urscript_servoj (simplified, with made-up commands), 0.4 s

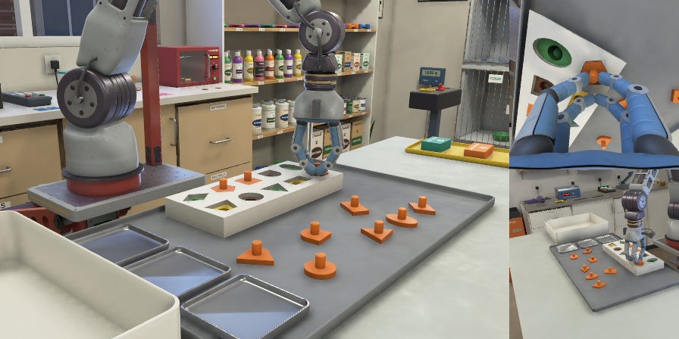R joints -25 21 116 0 43 -4, 731 203 61, 0 0 -100, 88 48 0, 9, tips 18 -13 146, 18 12 146, -18 7 144, -18 -5 144. Torso joints 356. Base. Camera 1270 -583 318, -64 72 -27, 74 67 1
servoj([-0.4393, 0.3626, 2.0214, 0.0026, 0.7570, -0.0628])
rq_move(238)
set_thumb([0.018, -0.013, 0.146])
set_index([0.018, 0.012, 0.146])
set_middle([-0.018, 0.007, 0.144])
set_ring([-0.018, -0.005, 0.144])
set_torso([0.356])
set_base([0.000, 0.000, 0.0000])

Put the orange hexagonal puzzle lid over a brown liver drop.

servoj([-0.4396, 0.3697, 2.0251, 0.0026, 0.7462, -0.0632])
rq_move(234)
set_thumb([0.018, -0.014, 0.146])
set_index([0.018, 0.013, 0.146])
set_middle([-0.018, 0.008, 0.144])
set_ring([-0.018, -0.006, 0.144])
